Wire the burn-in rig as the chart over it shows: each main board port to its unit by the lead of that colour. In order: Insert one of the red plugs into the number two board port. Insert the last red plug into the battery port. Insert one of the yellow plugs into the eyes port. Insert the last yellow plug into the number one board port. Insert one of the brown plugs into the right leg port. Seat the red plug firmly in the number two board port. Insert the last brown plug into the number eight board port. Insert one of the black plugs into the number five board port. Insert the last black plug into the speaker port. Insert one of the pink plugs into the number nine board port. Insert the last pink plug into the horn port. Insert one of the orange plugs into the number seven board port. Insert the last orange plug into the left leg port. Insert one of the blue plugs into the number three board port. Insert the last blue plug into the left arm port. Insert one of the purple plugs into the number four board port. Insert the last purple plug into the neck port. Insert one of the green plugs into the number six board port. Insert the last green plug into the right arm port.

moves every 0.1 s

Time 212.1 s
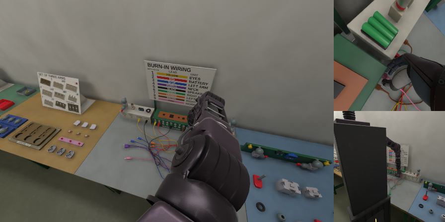C546 R537687376447582521577557470019t513523604i521556605m506555605r492535550l482534545e539582334 E440546

Rr500500503l500500503
R500496496r500500503
R501492492r500500502l500500501
R503483482r500499502l501499502
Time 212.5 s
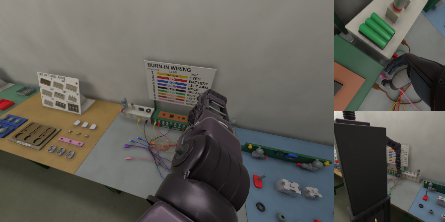C546 R537686375447582521577557470020t512523605i520555605m506555605r492534554l481534548e540580334 E440546

R503475470r500499502l501499502
R500471460
R496472456l500500501
R492476460
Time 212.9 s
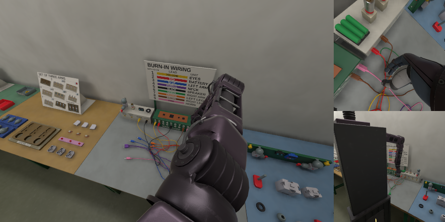C546 R537675360448582521577557470019t512523605i520555605m506555605r492533556l482533550e549565335 E440546

R491481467
R493489480
hold
hold
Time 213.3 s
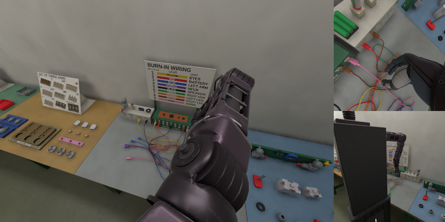C546 R535671354447582521577557470019t512523605i520555605m506555605r492533556l482533550e553559333 E440546

hold
R499500498
R497500498500499500500
R487503496500492498500
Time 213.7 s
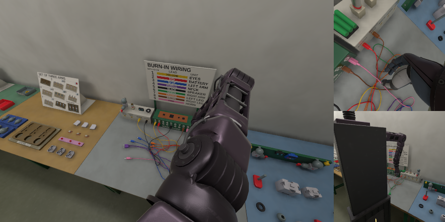C546 R535672354447582520577557471019t512523605i520555605m506555605r492533556l482533550e553559333 E440546

R475506493499484495500
R462509491499477492500
R455510490500472491500
R450510489502469490500
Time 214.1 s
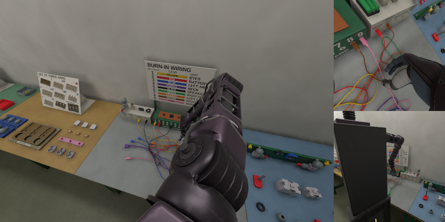C546 R521675350452588503588548498019t512523605i520555605m506555605r492533556l482533550e547565335 E440546

R450508488503469490500e469521509
R450506488504469490500e465519509
R450504488504469491500
R451503487505469492500
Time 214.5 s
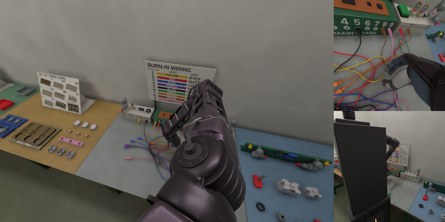C546 R502678345466593490586536537019t512523605i520555605m506555605r492533556l482533550e535573338 E440546

R450502487506469492500
R451501486507469493500
R450500486508469494500
R451498486509469495500
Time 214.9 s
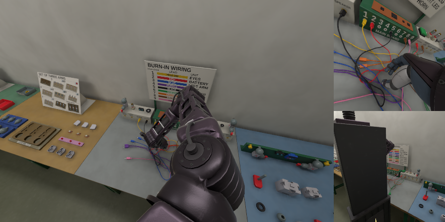C546 R483679340480597487565523572019t512523605i520555605m506555605r492533556l482533550e521580339 E440546

R449497486510469496500
R448497485510469496500
R445497484510469497500
R441496482510469499500
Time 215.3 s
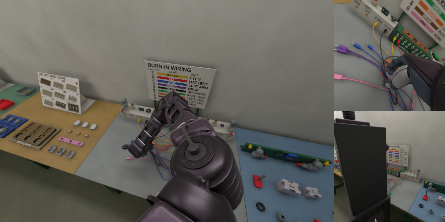C546 R463677335489599494530509595019t512523605i520555605m506555605r492533556l482533550e505585337 E440546

R440497482509471500500e456507488
R448505484507477501500
R462512489505484501500
R480511493503491501500
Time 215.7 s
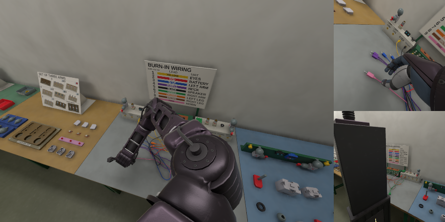C546 R445680330490599499501501600019t512523605i520555605m506555605r492533556l482533550e491588332 E440546

R493505497
hold
R501499499500500500500
hold
R500499499
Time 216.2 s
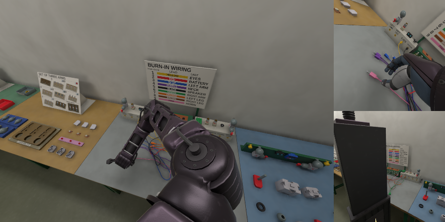C546 R444680330490599500499500600019t512523605i520555605m506555605r492533556l482533550e489589331 E440546

R497505501t500497500i499503500m500503500
R491514504500501500500
R487525505500502500500i500503500
R487534505
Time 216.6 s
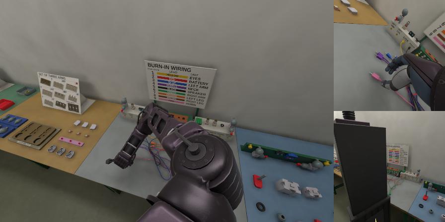C546 R441686332490599500501500600025t512521605i520558605m506558605r492533556l482533550e486593328 E440546

R491534503
R496526502
R499514500
hold
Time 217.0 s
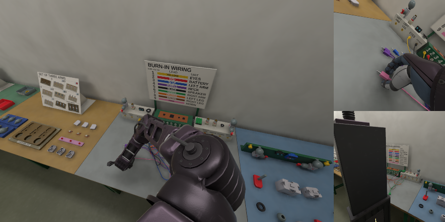C546 R439696333490599500501500600026t512520605i520559605m506558605r492533556l482533550e483600321 E440546

R500501499
hold
Rm499501501
Rt500507500i500495500m499496501
Rt500506500
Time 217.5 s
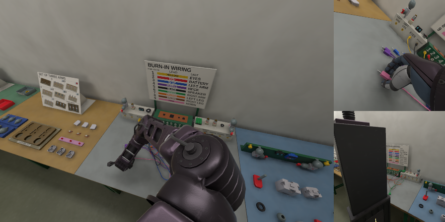C546 R438696333490599500501500600023t512522605i520558605m505558605r492533556l482533550e483600321 E440546

Rt500506500i500494500m500495500
Rt500505500i500494500m500495500
Rt500505500i500494500m500495500
Rt500505500i500494500m500495500
